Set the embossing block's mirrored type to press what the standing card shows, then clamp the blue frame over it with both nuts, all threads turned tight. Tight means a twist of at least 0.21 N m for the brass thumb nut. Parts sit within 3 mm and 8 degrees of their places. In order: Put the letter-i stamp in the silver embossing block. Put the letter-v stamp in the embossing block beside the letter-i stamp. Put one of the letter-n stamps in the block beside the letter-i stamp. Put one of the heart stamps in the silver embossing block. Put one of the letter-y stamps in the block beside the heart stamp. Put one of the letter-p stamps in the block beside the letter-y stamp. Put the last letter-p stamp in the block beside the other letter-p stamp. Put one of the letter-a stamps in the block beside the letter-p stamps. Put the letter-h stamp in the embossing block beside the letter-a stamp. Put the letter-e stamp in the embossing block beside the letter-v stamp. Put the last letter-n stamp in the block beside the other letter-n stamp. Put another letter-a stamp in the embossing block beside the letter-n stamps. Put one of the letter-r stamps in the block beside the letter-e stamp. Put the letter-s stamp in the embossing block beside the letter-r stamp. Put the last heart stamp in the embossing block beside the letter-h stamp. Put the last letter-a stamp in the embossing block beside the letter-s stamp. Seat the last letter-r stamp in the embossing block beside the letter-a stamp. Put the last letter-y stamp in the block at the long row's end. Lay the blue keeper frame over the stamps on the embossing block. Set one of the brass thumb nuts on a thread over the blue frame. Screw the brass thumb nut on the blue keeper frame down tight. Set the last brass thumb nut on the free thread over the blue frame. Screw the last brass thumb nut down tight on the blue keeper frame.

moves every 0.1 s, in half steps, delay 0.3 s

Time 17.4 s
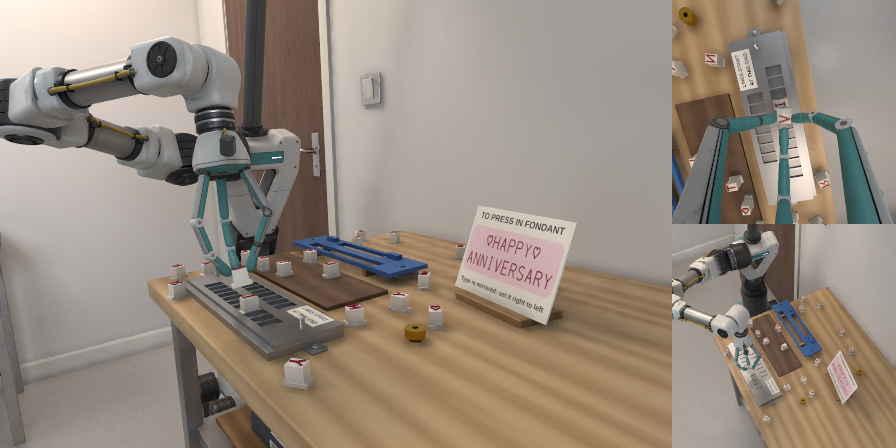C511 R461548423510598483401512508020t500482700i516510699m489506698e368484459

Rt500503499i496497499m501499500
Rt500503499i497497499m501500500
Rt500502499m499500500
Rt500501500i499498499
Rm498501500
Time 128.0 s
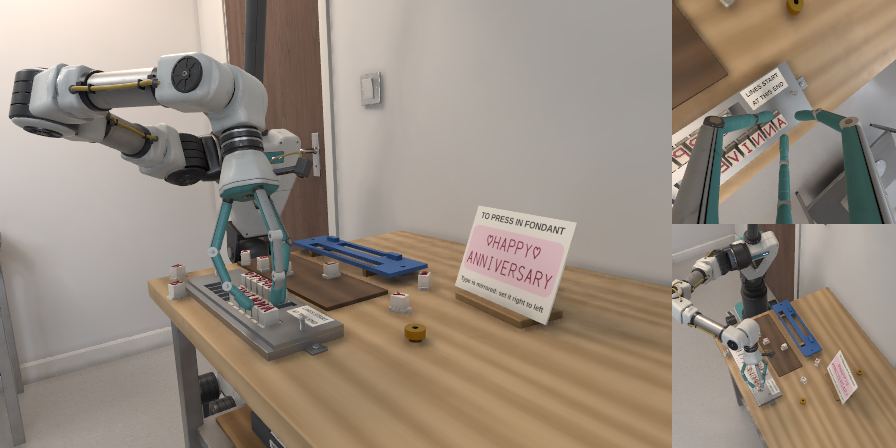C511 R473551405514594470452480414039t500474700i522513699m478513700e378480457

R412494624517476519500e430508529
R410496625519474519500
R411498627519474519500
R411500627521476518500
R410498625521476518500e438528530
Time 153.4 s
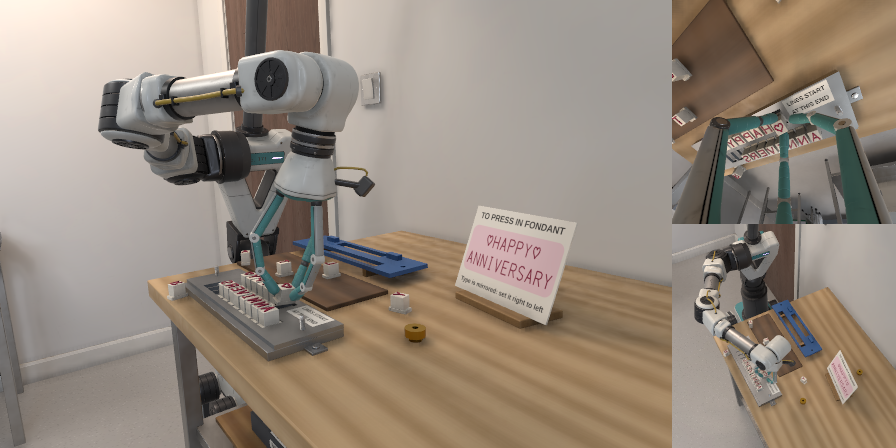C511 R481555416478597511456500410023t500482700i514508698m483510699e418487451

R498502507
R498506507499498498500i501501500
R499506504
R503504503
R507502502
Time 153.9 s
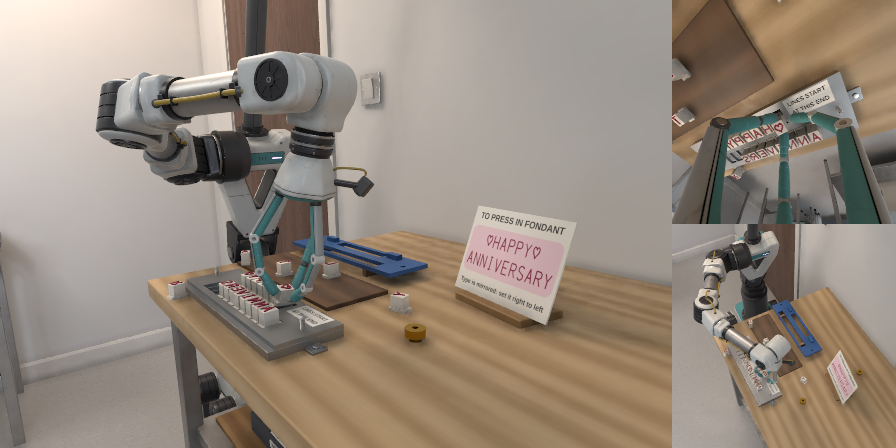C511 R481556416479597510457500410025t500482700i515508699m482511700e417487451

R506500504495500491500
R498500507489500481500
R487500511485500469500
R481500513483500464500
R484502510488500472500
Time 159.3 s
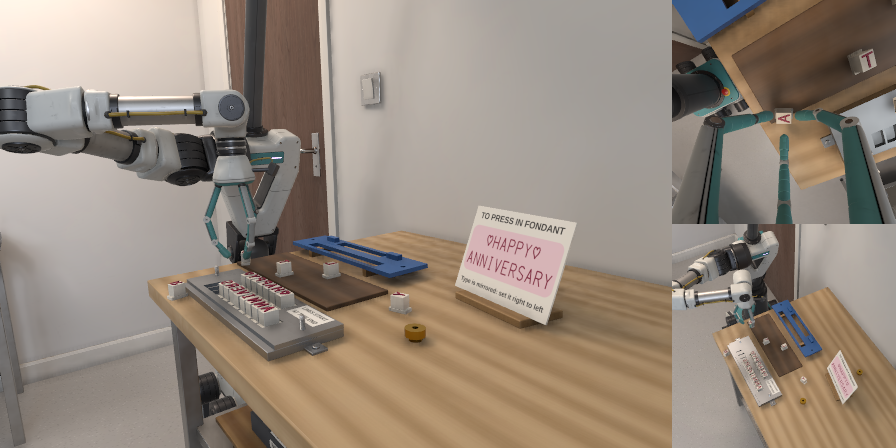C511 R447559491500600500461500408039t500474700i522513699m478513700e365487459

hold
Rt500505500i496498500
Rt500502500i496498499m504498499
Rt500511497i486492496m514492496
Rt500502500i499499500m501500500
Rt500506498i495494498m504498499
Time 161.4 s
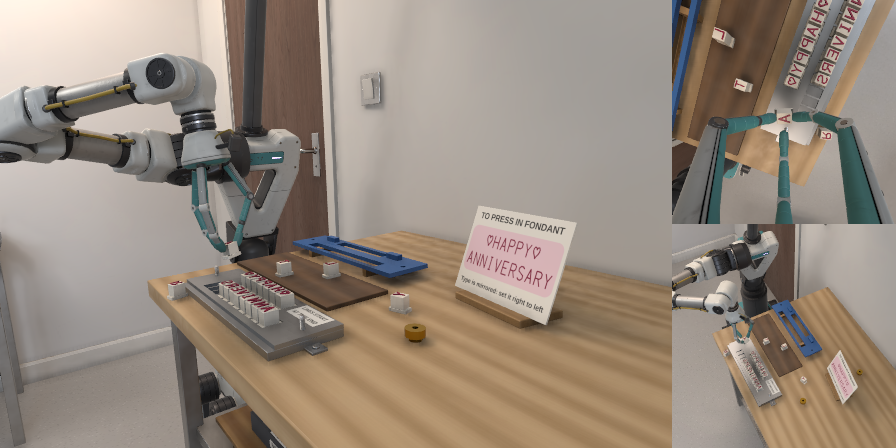C511 R448547453517598493406514468024t500482699i517510699m485509699e349492468

R500536483t500503500i498493499m498501501
R501524497t500502500i500494500m496502502
Ri500495500m496503502
R501502504t500502499i499497499m496502501
Rt500501499
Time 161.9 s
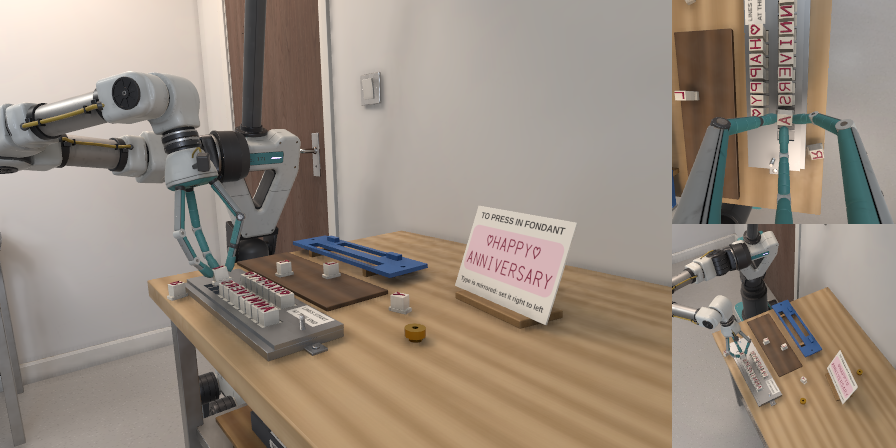C511 R448554442521597490402521492018t500482700i515511699m491505697e347496468

Ri498498499m498501500
Rt500501500i499498500
hold
hold
R501502504497502497500
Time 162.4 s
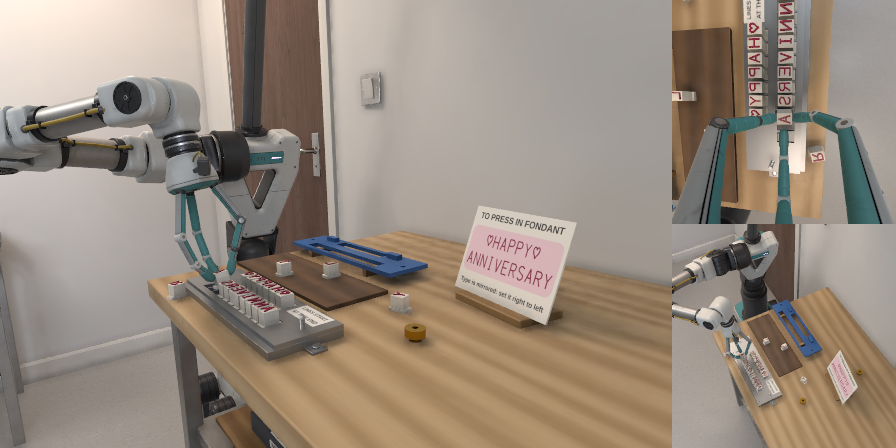C511 R448555442521597490402521492023t500482699i517510699m486508699e347497469

R502506506494504496500
R502508506494504496500m499501501
R501506504t500501500i498499500
R495504504
R492502503501500502500i499499499
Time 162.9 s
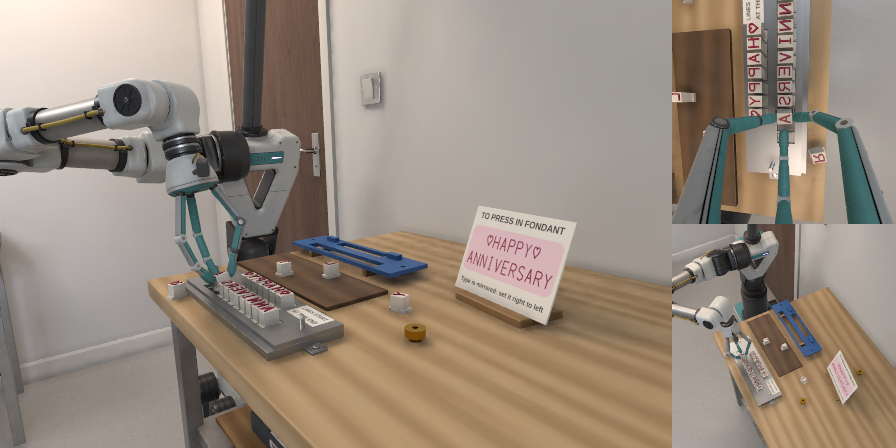C511 R448556442523597488403522493024t500482699i517510700m486508699e346497469

R496500499505500509500e512488492
R503498497509500520500
R515500495515500531500
R521502495516500535500
R516502497512500528500
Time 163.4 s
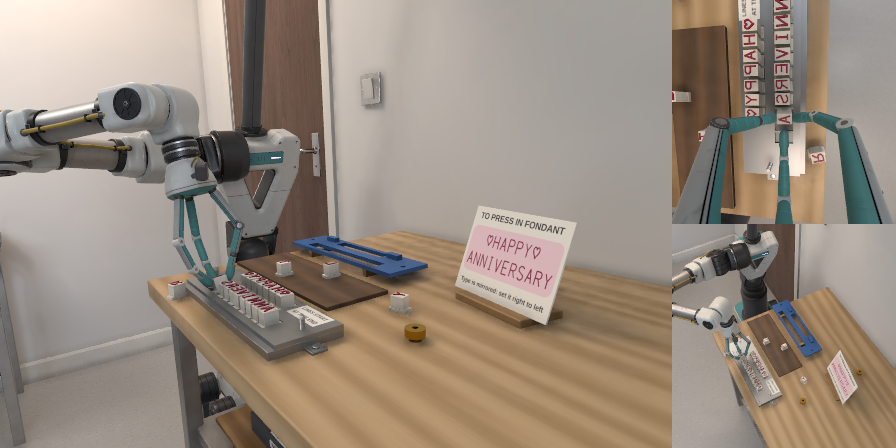C511 R447557442521597488402520494025t500481700i517510699m485509700e345498470

R508500499
hold
hold
hold
hold
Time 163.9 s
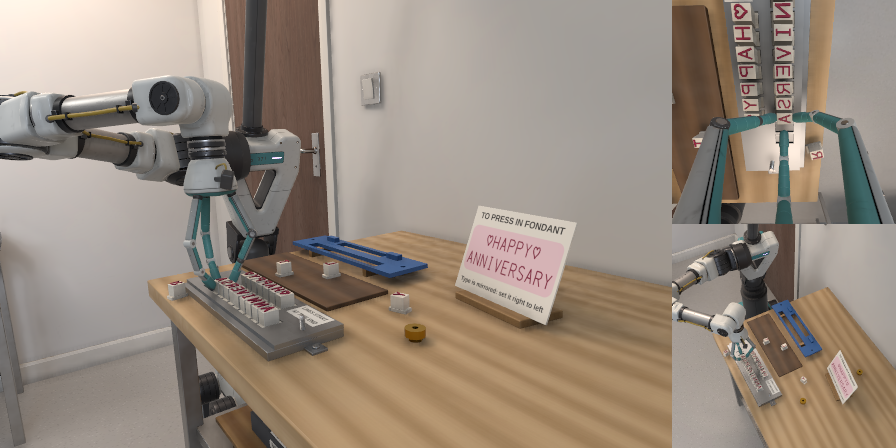C511 R449558442502600497400501495025t500481700i517511699m485509700e361490461

hold
Rt500501500
Rt500501500i499500500
Rt500499500i501501500m499501500
Rt500498500i502501500m498501500
Rt500497500i503501500m497502500
Rt500496500i503501500m497502500
Rm496502500
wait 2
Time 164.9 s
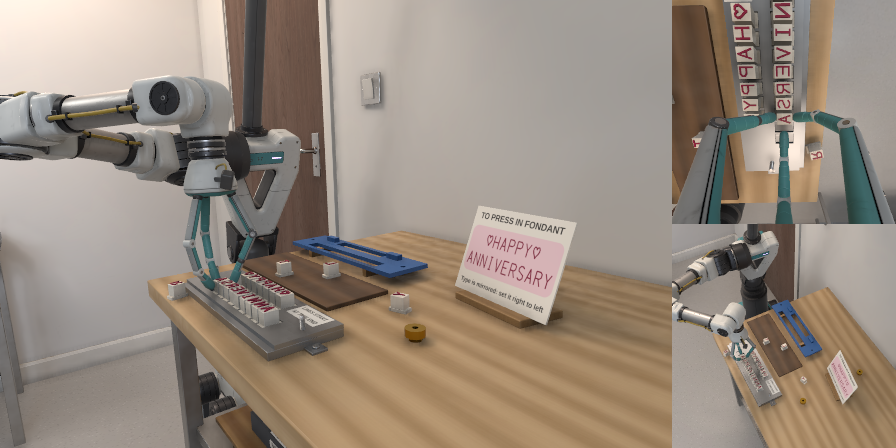C511 R449558442502600497400501494029t500479700i519512699m483510700e361490461

hold
R499486504500502500500t500498500i502500500m498501500
R497470503500504500500
R485456505502518499500
R469454509502538499500
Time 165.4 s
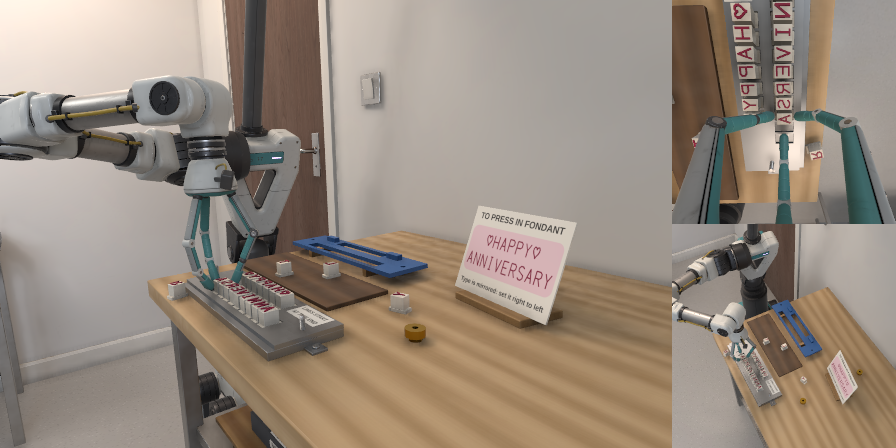C511 R449558442502600497400501495036t500476700i521513699m479512700e361490461

R451464513504558501500
R440478515504574501500e449510529
R437490514504578501500e448514533
R439498513503574501500
R451506513503560503500
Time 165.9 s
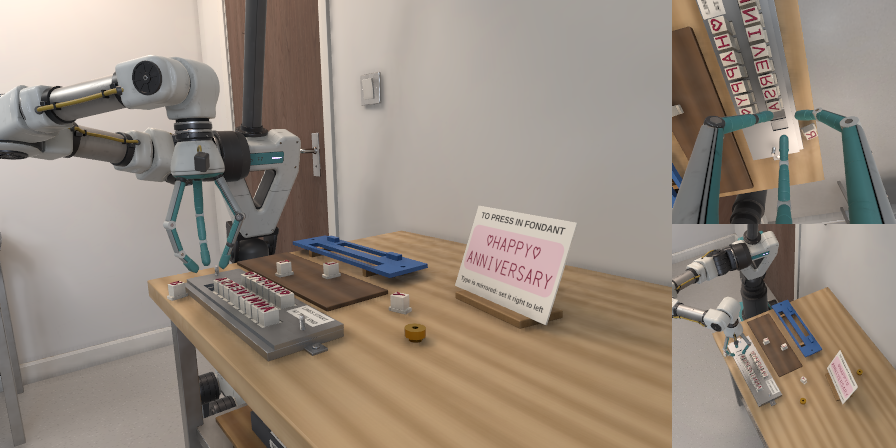C511 R441550443501600499404502526039t500474700i523513699m477513700e354490465

R465512508501544502500
R479514507501528502500
R489512506
hold
hold
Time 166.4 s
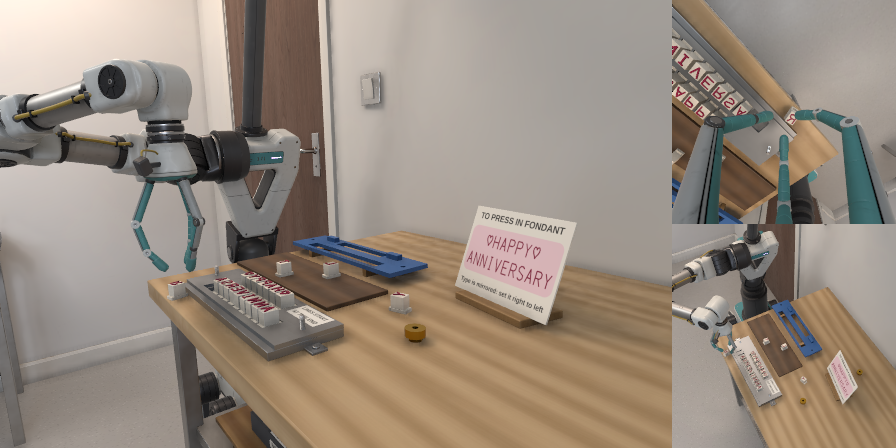C511 R431552445501600500423501563039t500474700i523513699m477513700e347493469

hold
hold
R500510500
R500520500500502500500
R500528500
R501530502
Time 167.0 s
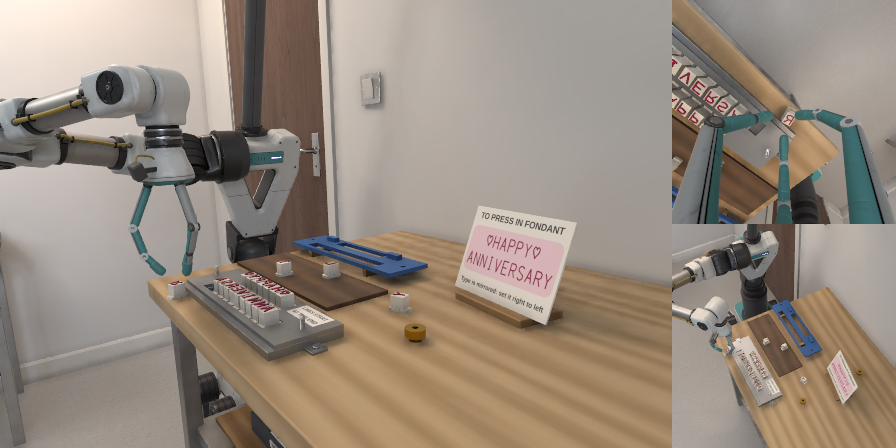C511 R430553445500600500425500566039t500474700i523513699m477513700e346494470

R501526502500500500500
R501520502
hold
R501502504
hold
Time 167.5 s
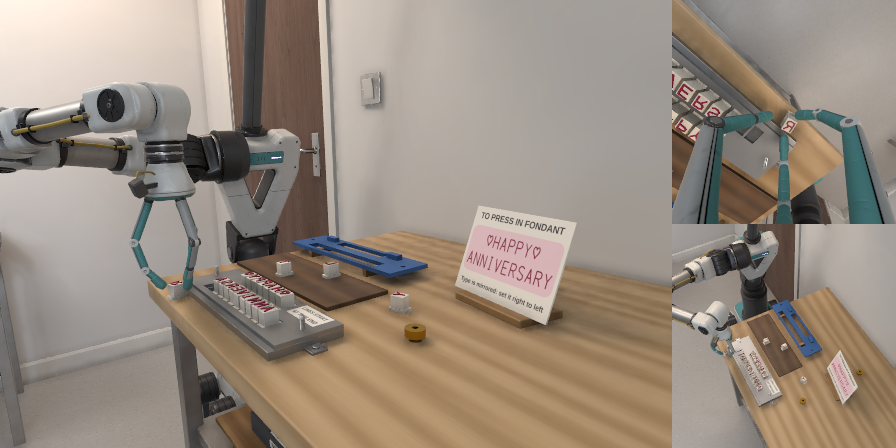C511 R430560445500600501426500567039t500474700i523513699m477513700e345496470

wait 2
Rt500506500i496498500m505497500
hold
Ri496498500m505497500
Rt500504499i497499499m504498499
R501488502t500501500i498499500m501499500
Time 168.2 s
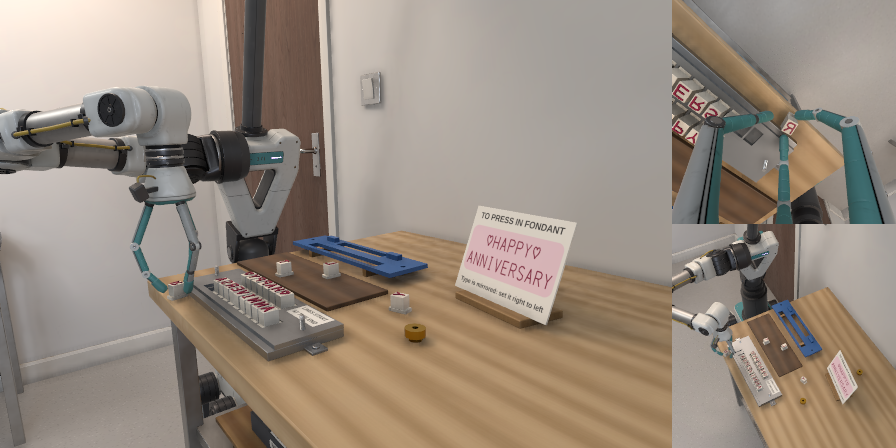C511 R430561445500600500425500567033t500478700i521511699m480512700e345497470

R501472502
R503450503500490500500
R506432504499474498500e503482501
R510434505497450497500e503482501
R512454504496428495500e501488502
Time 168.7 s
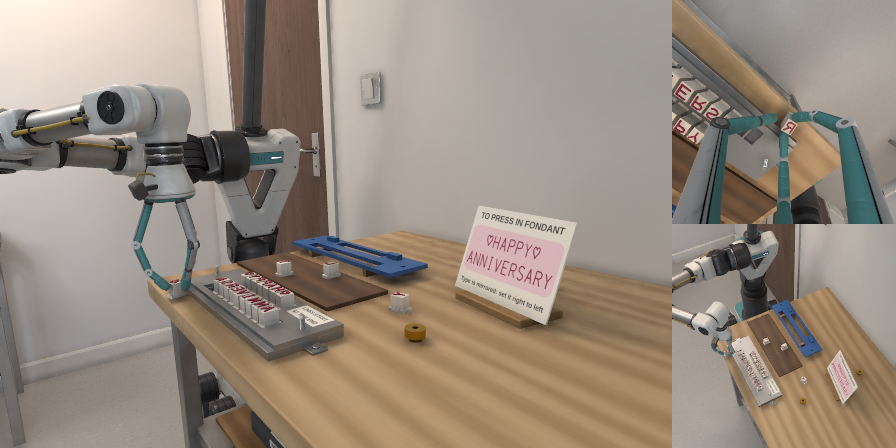C511 R430559445500600500425500567026t500481700i518510699m483510700e345496470

R515478505494412496500
R517492505494404494500
R515496507492402494500
R515498507490402495500
R517498505488400496500e494508502
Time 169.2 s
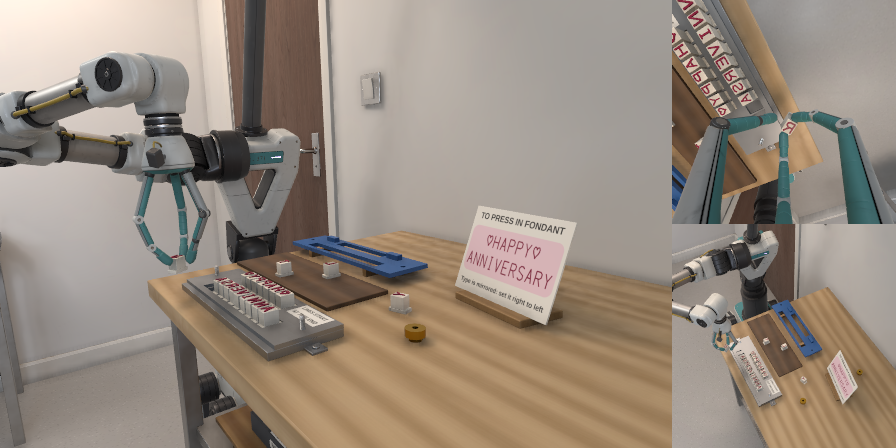C511 R433548445503600499403504525026t500481700i517510699m483510700e346493470

R518496504488400496500e494506502
R517496507489400498500e493504505
R517498507487400498500e497504503
R517498507484400497500e493506505
R517498507482402498500
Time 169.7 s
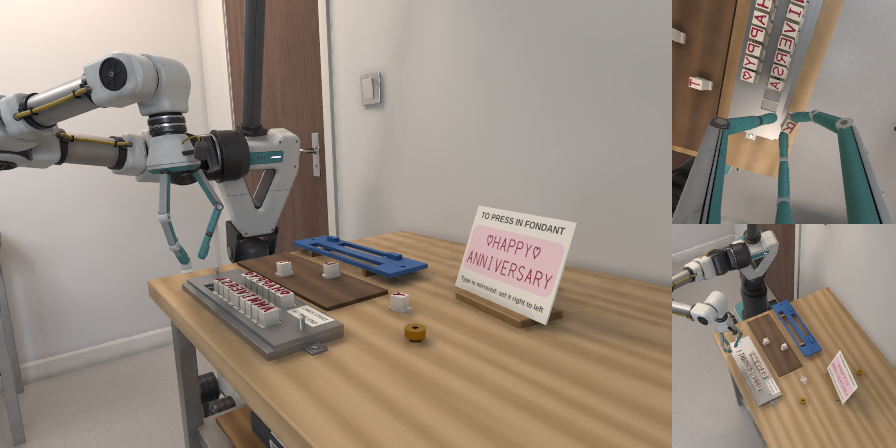C511 R437548446509599496414506450026t500481700i517510699m483510700e346494470

R517496507482402498500
R517498507481402500500
R517498505481402500500
R515498505479402501500
R515502505479408501500e492504503
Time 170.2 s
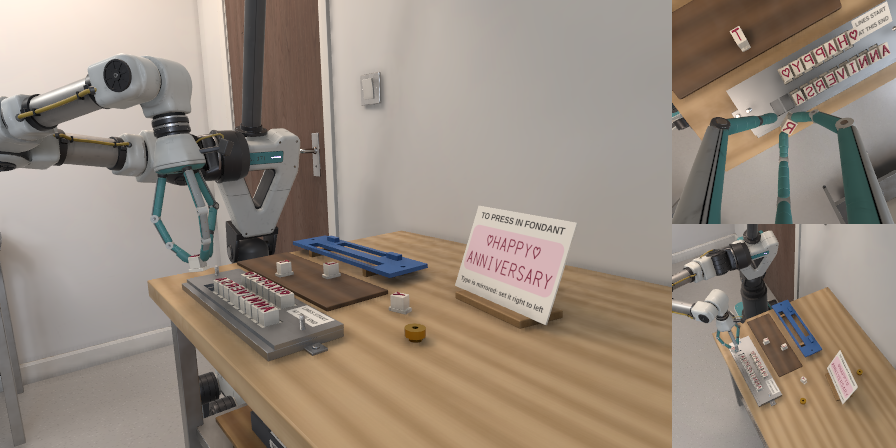C511 R440548446515599493466498406026t500481700i517510699m483510700e345495470

R515508505480418503500
R512518504484438502500
R508530504490458501500
R503532503494478500500
R501524504
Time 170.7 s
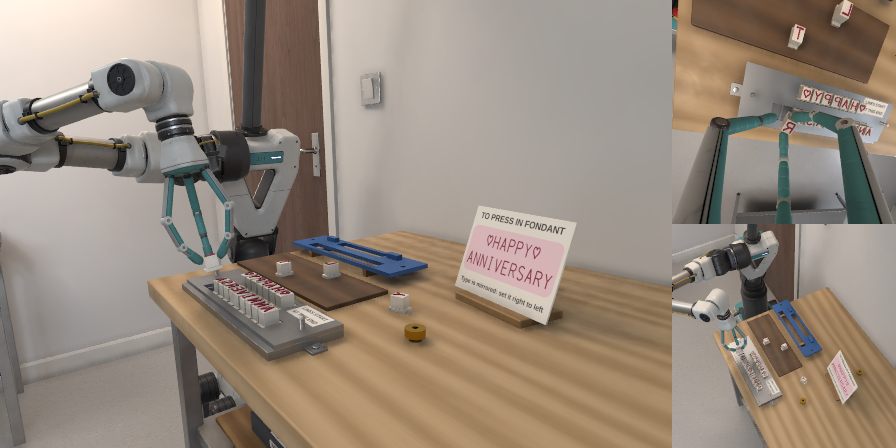C511 R444549447520597490541482411026t500481700i517510699m483510700e344497471

hold
R501502504500500500500
hold
hold
hold
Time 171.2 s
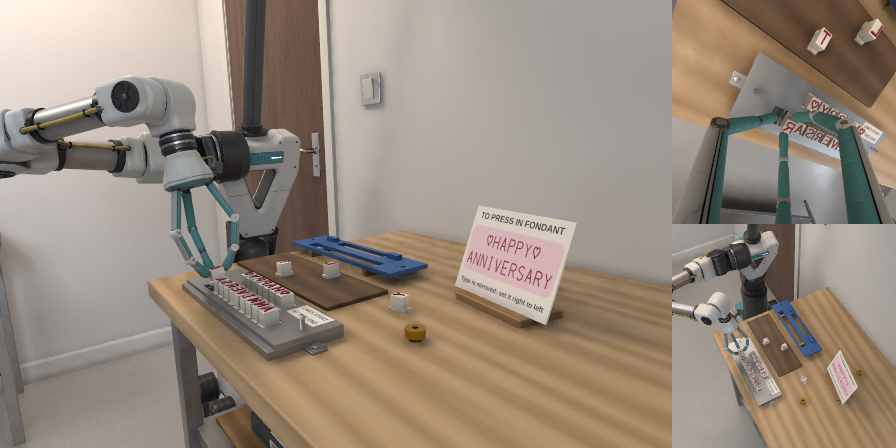C511 R445555447522597489553479418026t500481700i517510699m483509700e343499471

R499500503497500497500
R499504503494500496500
R499508503496500495500
R499508503
R496506501
R492502503
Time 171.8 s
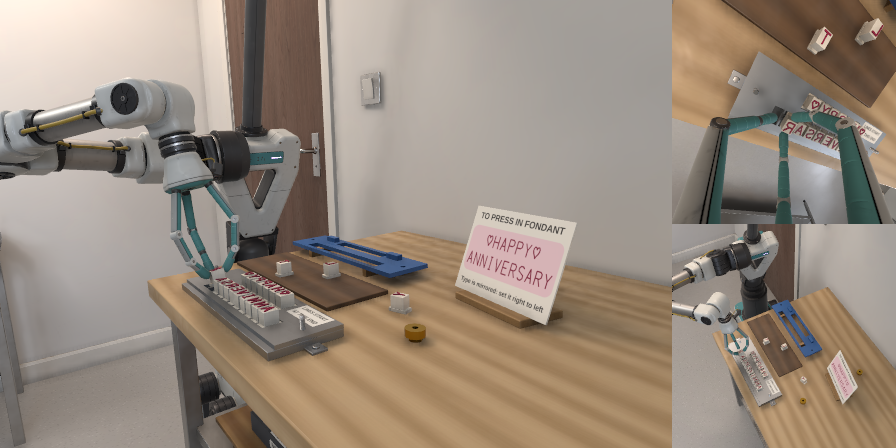C511 R445555447523597488553477418026t500481700i517510699m483509700e342499472

R496500501503500509500
R503498497509500520500
R517500494515500531500i499500500
R523502494516500535500
R518502498512500528500
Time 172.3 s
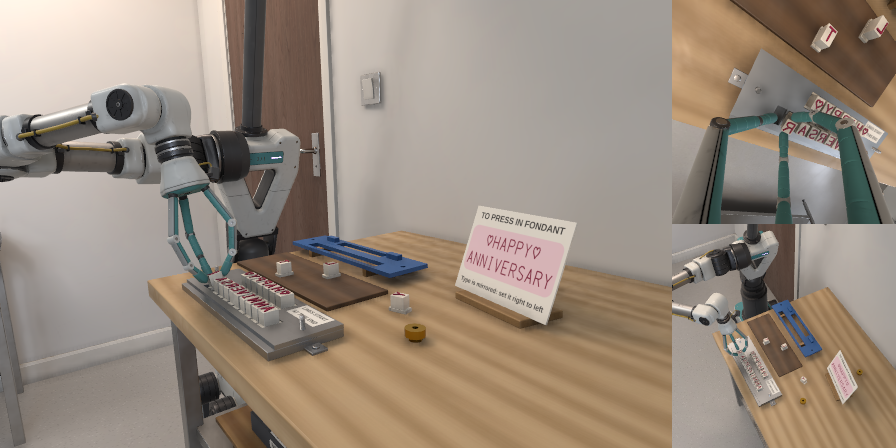C511 R444557447521597489553479418026t500481700i517510699m483509700e344499471

Ri498500500
hold
Ri498499500
hold
Rt500498500i500501500m500501500
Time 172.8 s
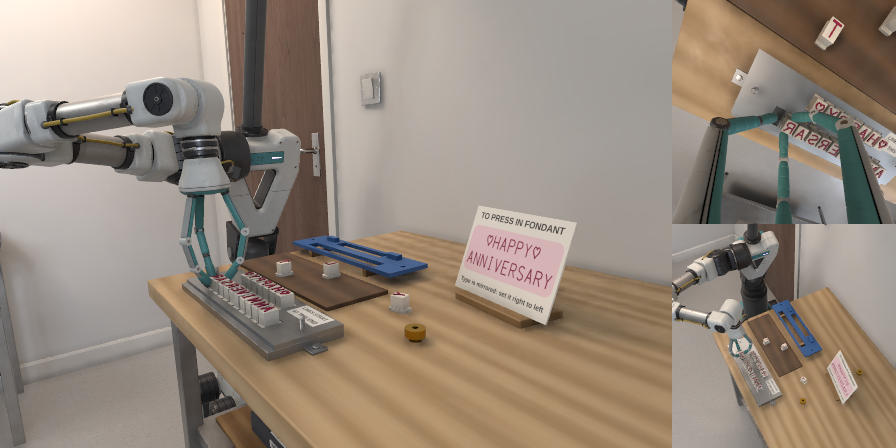C511 R446558446503600497556496417026t500481700i517510700m483509700e356494463

Rt500495500i503502500m497503500
Ri504503499m496503499
Ri503502500
Rm499500500
hold
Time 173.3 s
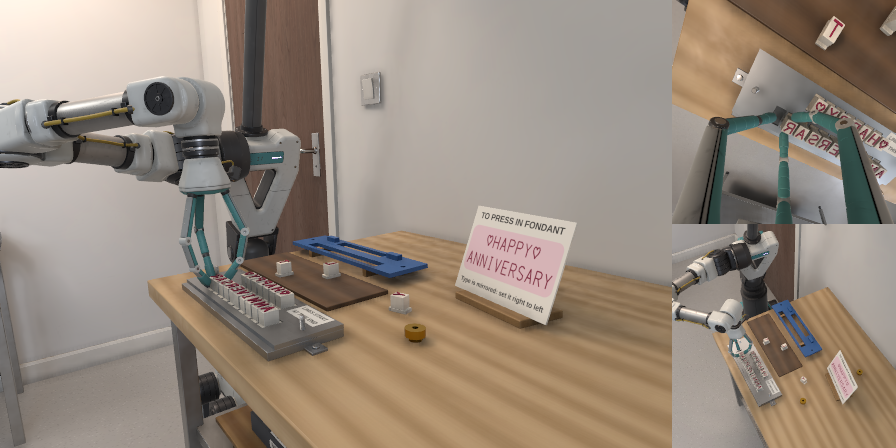C511 R446558446503600497556496417029t500479700i518511700m482511700e357494462

R501494502t500498500i501501500m499501501e497492503
R503478501m499501500e501490502
R508460499i501500500e506482500
R530450494499502503500e531478487
R556448485497506503500e557470476
R588460473498508505500e593464463
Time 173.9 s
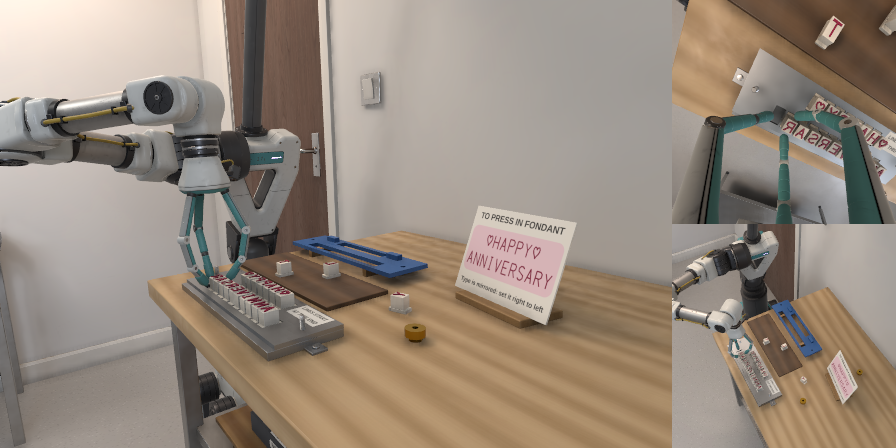C511 R446557446503600497556496417038t500475700i522513700m478513700e357492463

R612476463496510506500e615466460
R627488457494512506500e637468461
R633494457494514506500e642470469
R635496457493514505500
R635498457491512505500
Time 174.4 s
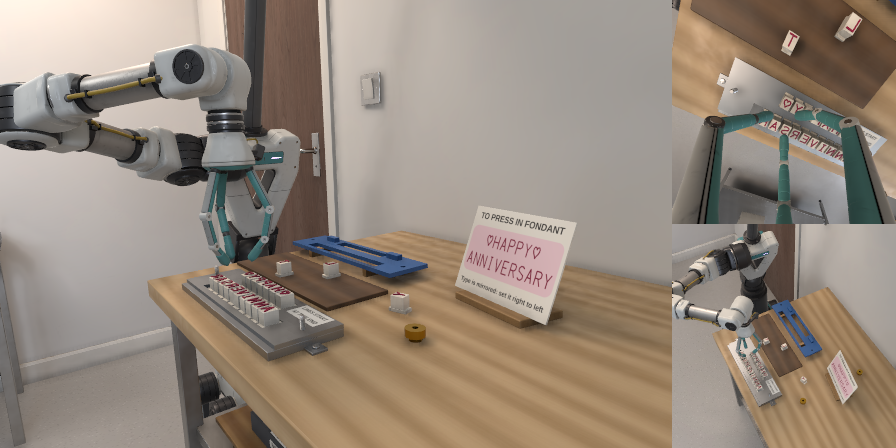C511 R462548440499600496552497414038t500474700i522513700m478513699e379483455

R635498455491512505500
R635498457491512505500
R633498457491512503500
R628500459491512503500
R612504463492512503500
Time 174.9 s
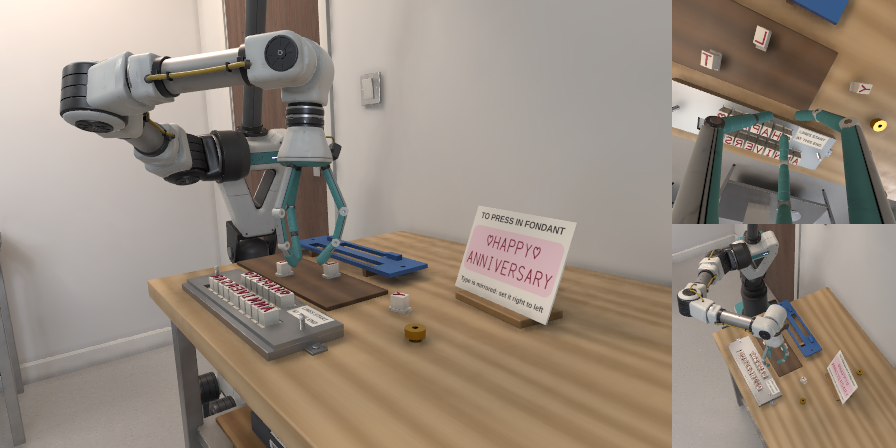C511 R492547429493599492543495410038t500474700i522513700m478513699e413480453

R593510469492510503500
R565520479
R538526489
R515522495
R504514499
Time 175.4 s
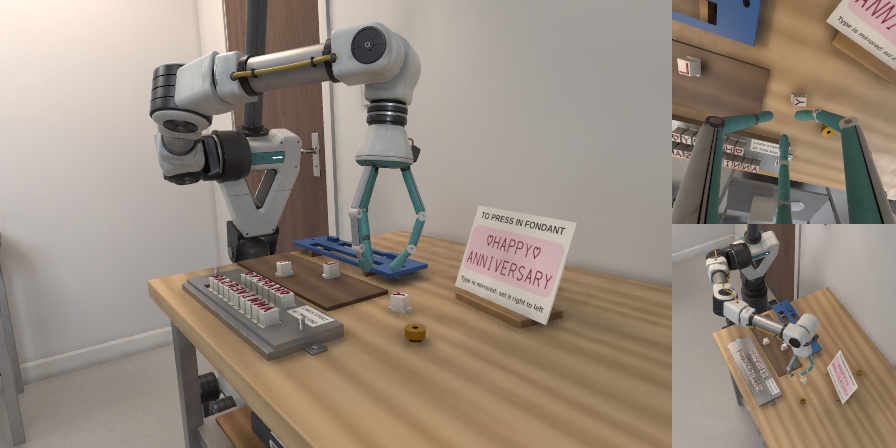C511 R516549421489599489535493407038t500474700i522513700m478513699e439482458

hold
hold
hold
R501510502
R503520501498502501500
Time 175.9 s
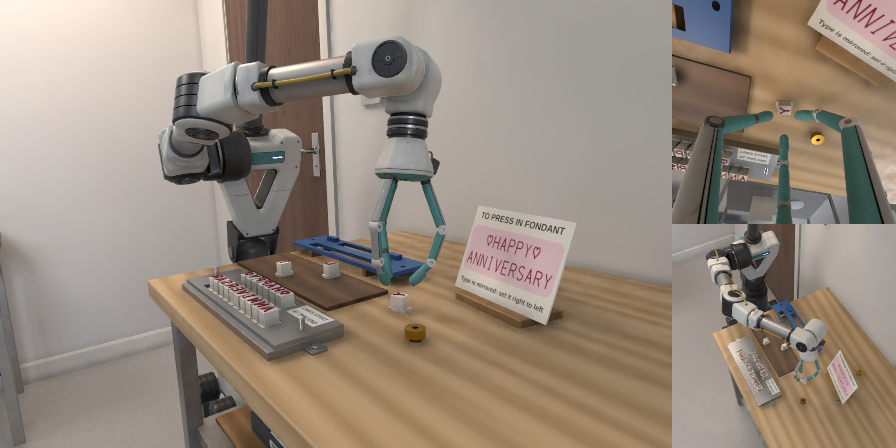C511 R521553419489599487534492406038t500474700i522513700m478513699e444485459

R503530501
R503530501
R501526504
R499520504
hold
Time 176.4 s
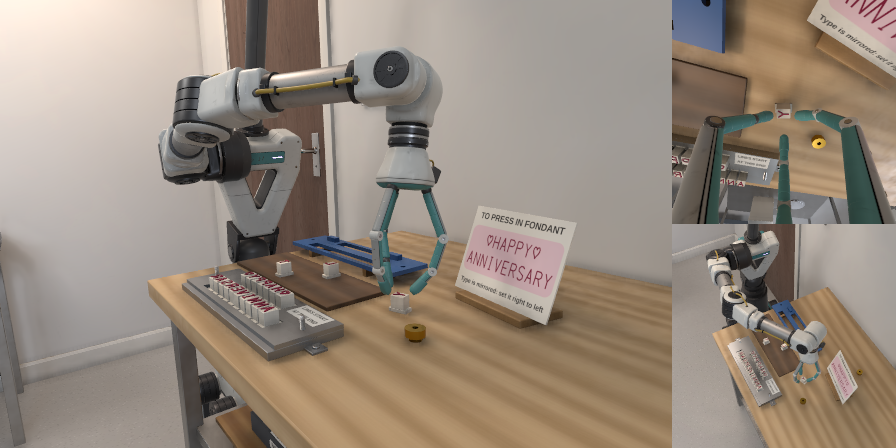C511 R521557418488598486534491406038t500474700i522513700m478513699e445486459

hold
hold
R501498502t500504500i497498500m502498500
Rt500506500i495497500m504497500
Ri495497500m504497500
Rt500504499i496498499m503498499
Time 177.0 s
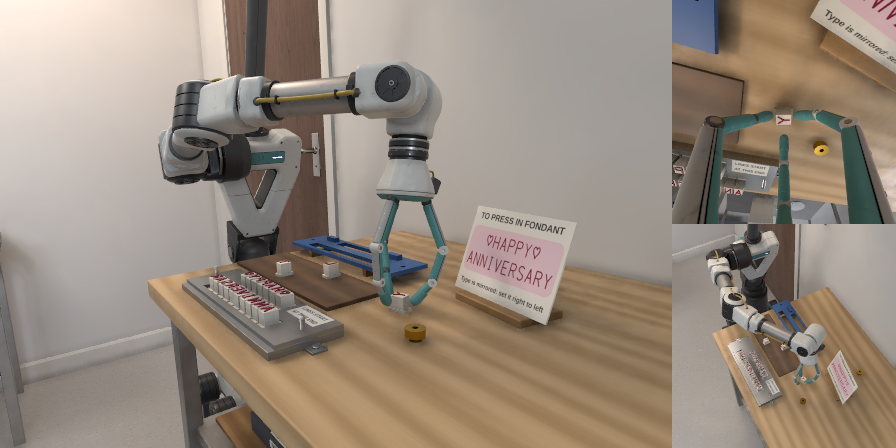C511 R521561418489598486534491406036t500476700i521512700m478513699e445488458

R499494504t500501500i499499500m502499500
R499482504t500501500
R497464503
R489442506499506498500
R475428513501516496500i499499499
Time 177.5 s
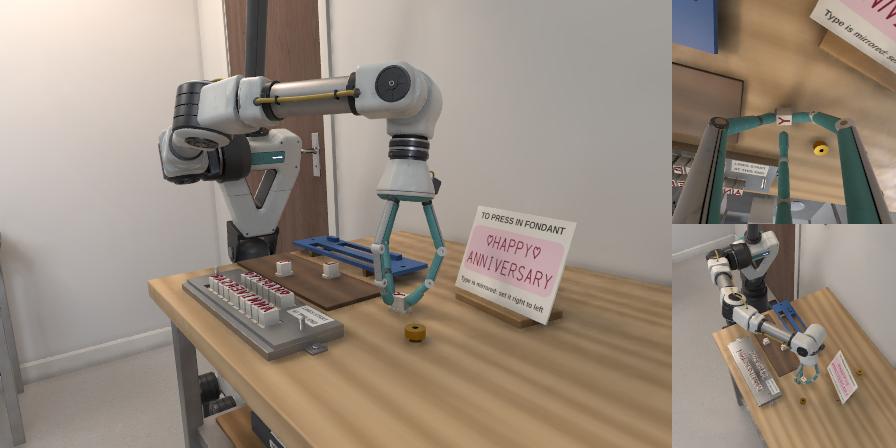C511 R521560418488598486534491406026t500480700i517510700m483509699e445488458

R443432526501536491500t500501499i498499499e431460486
R411444537502556487500
R383464547500574483500
R371480554502584482500i499498500
R366492558504588482500
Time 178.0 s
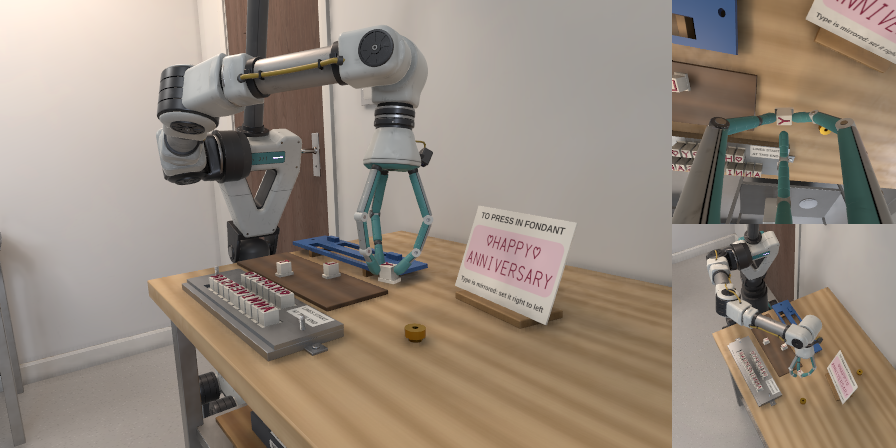C511 R515548421490599488520490402026t500481699i517510699m483509699e439482458

R366498558509588482500t500501500
R366498558509590484500e339514506
R366498558512590485500i498498499e343516517
R366498558512590487500e344518527
R366500558515588488500
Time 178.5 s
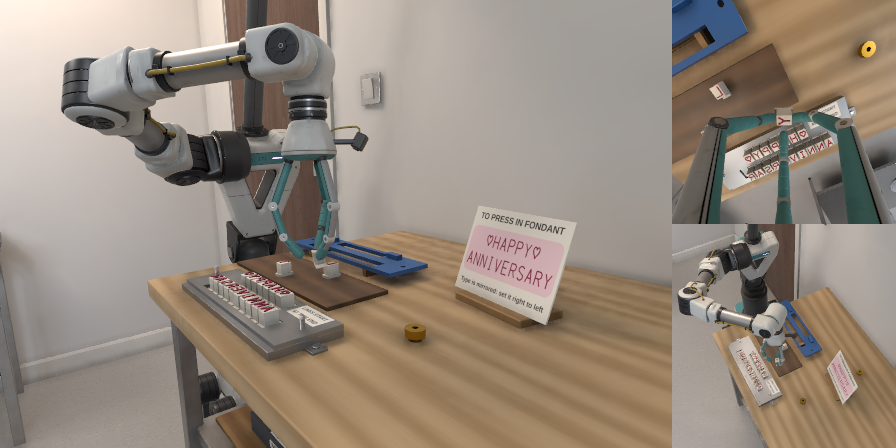C511 R486545433499600493456494410026t500481699i517510700m483509699e403478453

R369500556516588490500
R375504554516584490500
R391518547514572493500
R414530539511558496500
R447540525508536499500
